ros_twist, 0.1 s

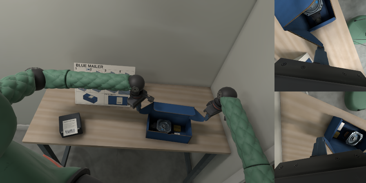R 773 -478 1018, -3 13 -99, -77 63 11, 0. L 682 -100 1018, 3 -13 -99, -92 39 -8, 0. Base. Camera 65 -262 1882, 64 19 -75, 35 -93 7

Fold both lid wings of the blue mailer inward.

right_twist: {linear: {x: -0.086, y: 0.055, z: 0.003}, angular: {x: 0.16, y: 0.06, z: 0.02}}
right_gripper: {position: 0.000}
left_twist: {linear: {x: -0.055, y: -0.085, z: 0.006}, angular: {x: -0.12, y: -0.06, z: -0.01}}
left_gripper: {position: 0.000}
cmd_vel: {linear: {x: 0.000, y: 0.000}, angular: {z: 0.00}}
